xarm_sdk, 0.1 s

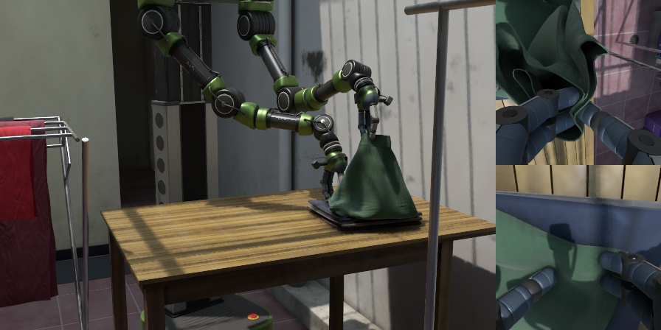R 629 110 870, 1 0 -100, -98 21 -1, 37, tips 0 -28 146, 12 26 147, -12 27 147. L 784 100 1091, 30 -19 -93, 85 -40 35, 0, tips 0 6 146, 12 -8 148, -12 -9 147. Base. Camera 1918 -1272 1328, -77 61 -18, 62 78 -1
right.set_servo_cartesian([628.5, 109.6, 869.8, -179.6, -0.1, -102.0])
right.set_gripper_position(249)
right.move_thumb(0.0, -27.5, 145.6)
right.move_index(11.5, 26.3, 146.6)
right.move_middle(-11.5, 26.5, 147.1)
left.set_servo_cartesian([783.8, 99.6, 1091.0, 159.3, 2.5, 63.7])
left.set_gripper_position(0)
left.move_thumb(0.0, 6.0, 146.4)
left.move_index(11.5, -7.9, 147.5)
left.move_middle(-11.5, -8.8, 147.2)
base.move(0.0, 0.0, 0.0)

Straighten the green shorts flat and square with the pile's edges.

right.set_servo_cartesian([628.4, 108.9, 863.9, -179.6, -0.1, -102.0])
right.move_thumb(0.0, -27.4, 145.7)
right.move_index(11.5, 26.1, 146.1)
right.move_middle(-11.5, 26.5, 147.2)
left.set_servo_cartesian([783.7, 99.4, 1091.4, 159.3, 2.5, 63.7])
left.move_thumb(0.0, -13.3, 136.2)
left.move_index(11.5, 7.1, 140.8)
left.move_middle(-11.5, 6.1, 140.6)
